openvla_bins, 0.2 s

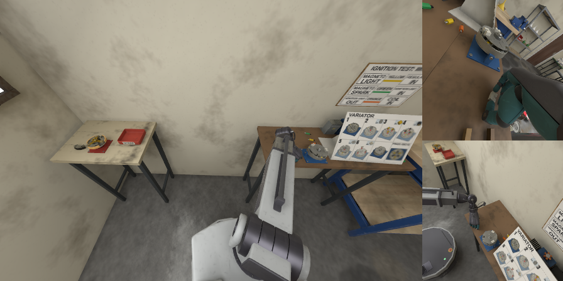R 509 116 907, 0 65 76, 91 31 -27, 8, tips 17 28 104, 18 67 105, 7 36 86, -9 32 79, -18 32 70. Base. Camera 760, 0 -66 -75

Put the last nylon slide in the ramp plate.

128 128 128 128 128 128 10 128 128 128 127 126 128 128 128 128 128 128 128 128 128 128 128 128 128
